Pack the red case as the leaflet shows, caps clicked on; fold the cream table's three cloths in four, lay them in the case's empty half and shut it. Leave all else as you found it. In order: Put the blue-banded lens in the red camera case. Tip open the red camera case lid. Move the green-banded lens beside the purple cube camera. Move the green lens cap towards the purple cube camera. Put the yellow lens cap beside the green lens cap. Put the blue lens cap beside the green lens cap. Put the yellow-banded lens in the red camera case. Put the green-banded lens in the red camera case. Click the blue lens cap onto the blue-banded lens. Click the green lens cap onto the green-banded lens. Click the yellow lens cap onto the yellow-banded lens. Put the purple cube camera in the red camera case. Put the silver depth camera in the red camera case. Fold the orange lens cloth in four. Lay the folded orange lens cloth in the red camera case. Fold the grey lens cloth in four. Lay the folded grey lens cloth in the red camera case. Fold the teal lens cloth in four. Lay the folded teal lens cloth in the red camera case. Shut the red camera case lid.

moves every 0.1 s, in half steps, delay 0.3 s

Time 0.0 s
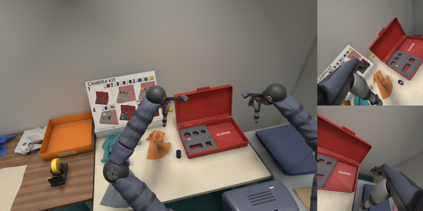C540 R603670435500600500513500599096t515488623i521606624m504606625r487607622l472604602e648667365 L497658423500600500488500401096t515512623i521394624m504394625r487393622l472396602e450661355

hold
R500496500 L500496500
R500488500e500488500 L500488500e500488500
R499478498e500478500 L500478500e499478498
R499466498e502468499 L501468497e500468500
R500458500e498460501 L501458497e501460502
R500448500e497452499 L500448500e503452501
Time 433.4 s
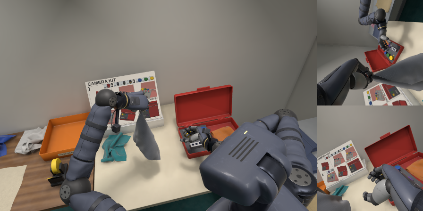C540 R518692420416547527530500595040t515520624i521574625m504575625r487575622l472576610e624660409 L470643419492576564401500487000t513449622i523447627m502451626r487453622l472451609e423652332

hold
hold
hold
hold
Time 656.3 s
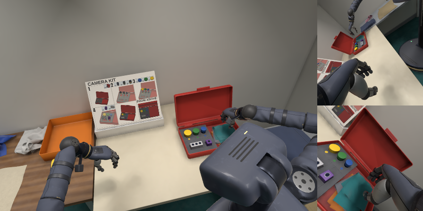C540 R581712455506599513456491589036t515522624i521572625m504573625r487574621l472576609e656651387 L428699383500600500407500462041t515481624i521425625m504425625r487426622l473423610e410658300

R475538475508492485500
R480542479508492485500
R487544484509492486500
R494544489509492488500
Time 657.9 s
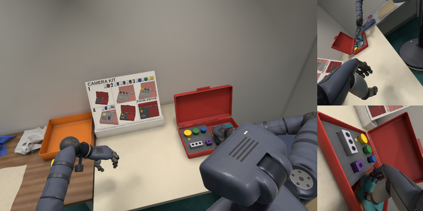C540 R573732447527592528443492582035t515522624i521572625m504572625r487573621l472575609e646655397 L428699383500600500407500462041t515481624i521425625m504425625r487426622l473423610e410657300

R500512500
hold
R500502500
hold
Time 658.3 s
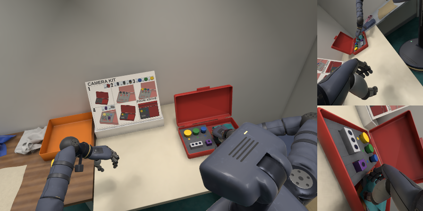C540 R573735447527592528443492582035t515522624i521572625m504572625r487573621l472575609e645656398 L428699383500600500407500462041t515481624i521425625m504425625r487426622l473423610e410657300

hold
R502500499i500499500
R503500496500498500500t500505499i500497499m500499500r500494500l500494500
R503500496500496500500t501516497i500491498m500496499
R503500496500496500500t502527492i500486496m500493498
R502500495500496500500t503530488i499484495m500491497r500497500l501497500
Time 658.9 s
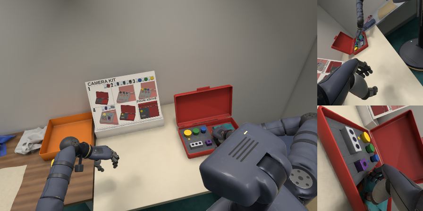C540 R573735447527592528443492582035t515522624i521572625m504572625r487573621l472574609e645656397 L428699383500600500407500462041t515481624i521425625m504425625r487426622l473423610e410657300

R502500495501494502500t503522490i499487496m500492498r500496500l501496500
R502500495501494502500t502511495i500491498m500493499r500495500l500495500
R504500495502494499500t501508498m500495500r500495500
R503500496502494499500t501508497i500490497m500496500r500496500l500496500
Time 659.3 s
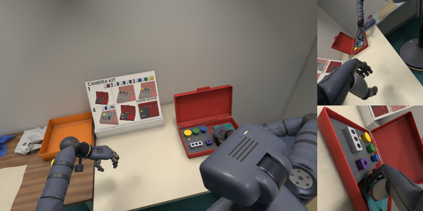C540 R573735446526592529441492580000t517549616i520558621m504564623r487566621l472568609e647656396 L428699383500600500407500462041t515481624i521425625m504425625r487426622l473423610e410657300

R503500496500492500500t501508497i499490497m500497500r500496500l500496500
R502500495500490500500t501506498i499490498m500497500r500496500l500495500
R503500494501490502500t501503499i499492498m500498500r500496500
R503500496501490502500t501501500i500493498r500497500l500497500
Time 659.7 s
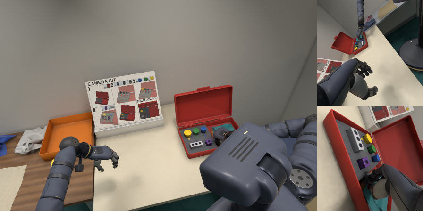C540 R574735445525592531437491577000t516551617i521558623m504558622r487561621l472563609e648656395 L428699383500600500407500462041t515481624i521425625m504425625r487426622l473423610e410657300

R501502497t500498502i500495499m500500501r500497500l500498500
R502500499t500495503i500497499m500501501
Rt500494503i500499500l500499500
Rt500494503m500501501r500499500l500498500
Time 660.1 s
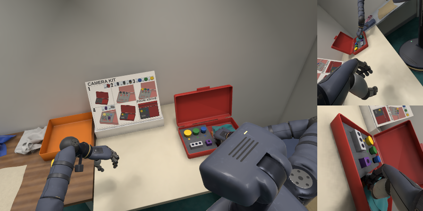C540 R574735444522592533431490572000t516549618i521557624m504556623r487556621l472558610e651657393 L428699383500600500407500462041t515481624i521425625m504425625r487426622l473423610e410657300

Rt500494502m500501501
Rt500495502i500501501m500501501
Rr500499500
Rt500497501
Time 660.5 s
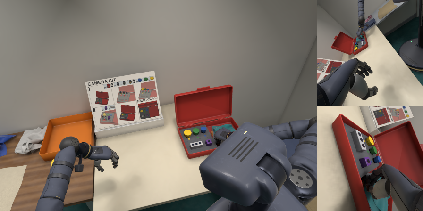C540 R574735444522592533431490572000t516542622i521556624m504557624r487554621l472556610e651657393 L428699383500600500407500462041t515481624i521425625m504425625r487426622l473423610e410657300

hold
Rr500499500
hold
hold
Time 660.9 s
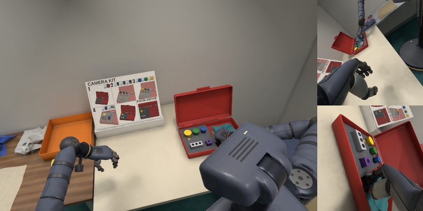C540 R574735444522592533431490572005t515537624i521557625m504558625r487553621l472555610e651657393 L428699383500600500407500462041t515481624i521425625m504425625r487426622l473423610e410657300

R500498500
R500492500
R498488501t500498500i500501500m500501500r500502500l500501500
R496488502i500502500r500504500l500504500
R497486504t500490501i500510501m500509501r500514500l500510500
R497486504t500495501i500505501m500504501r500507500l500508500
